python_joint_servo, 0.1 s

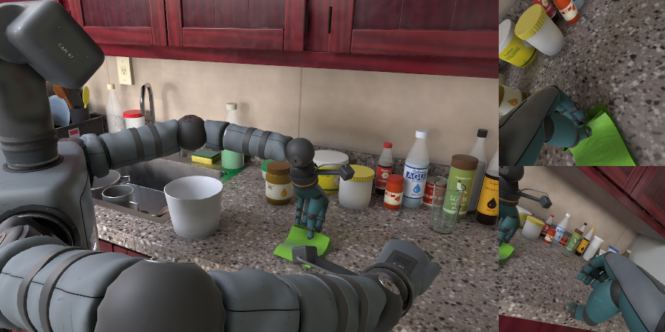R joints 127 54 -148 94 -138 -14 -107, 568 -183 1055, 37 41 -83, 74 42 53, 40, tips 15 19 124, 21 74 125, 4 74 125, -13 75 122, -27 77 109. L joints 96 20 -101 61 77 -80 83, 584 128 965, -18 -19 -97, -74 -62 26, 0, tips 15 -36 125, 22 -51 126, 4 -53 126, -13 -47 122, -27 -48 109. Torso joints 739. Camera 207 -602 1448, 27 89 -36, 96 -29 0
right.servo_j([2.219, 0.943, -2.577, 1.641, -2.409, -0.247, -1.875])
right.gripper.move(0.040)
right.move_thumb(0.015, 0.019, 0.124)
right.move_index(0.021, 0.074, 0.125)
right.move_middle(0.004, 0.074, 0.125)
right.move_ring(-0.013, 0.075, 0.122)
right.move_little(-0.027, 0.077, 0.109)
left.servo_j([1.669, 0.351, -1.756, 1.061, 1.344, -1.401, 1.456])
left.gripper.move(0.000)
left.move_thumb(0.015, -0.036, 0.125)
left.move_index(0.022, -0.051, 0.126)
left.move_middle(0.004, -0.053, 0.126)
left.move_ring(-0.013, -0.047, 0.122)
left.move_little(-0.027, -0.048, 0.109)
torso.move(0.739)

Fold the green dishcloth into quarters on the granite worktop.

right.move_index(0.021, 0.073, 0.125)
left.servo_j([1.644, 0.347, -1.734, 0.987, 1.373, -1.366, 1.347])
left.move_thumb(0.015, -0.048, 0.122)
left.move_index(0.021, -0.044, 0.123)
left.move_middle(0.004, -0.048, 0.124)
left.move_little(-0.027, -0.049, 0.109)
